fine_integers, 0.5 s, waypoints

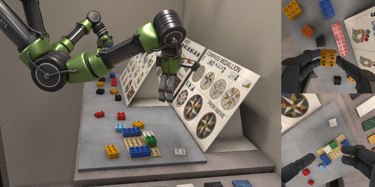R 657 -191 183, 0 0 -100, -27 -96 0, 48, tips 0 -33 130, 12 32 131, -12 32 131. L 370 475 126, 0 1 -100, 94 -34 -1, 25, tips 0 22 144, 12 -21 146, -12 -20 146. Base. Camera 569 -1005 495, 0 94 -34, 100 1 3
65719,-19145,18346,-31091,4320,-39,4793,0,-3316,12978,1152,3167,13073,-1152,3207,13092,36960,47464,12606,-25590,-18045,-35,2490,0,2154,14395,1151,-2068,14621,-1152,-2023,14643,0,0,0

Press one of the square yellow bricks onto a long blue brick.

65718,-19154,18351,-31086,4319,-42,4749,0,-3309,12986,1152,3169,13083,-1152,3197,13102,42287,27013,10987,-27740,-14690,165,997,0,-953,12905,1152,417,13532,-1152,561,13461,-3,-4,2
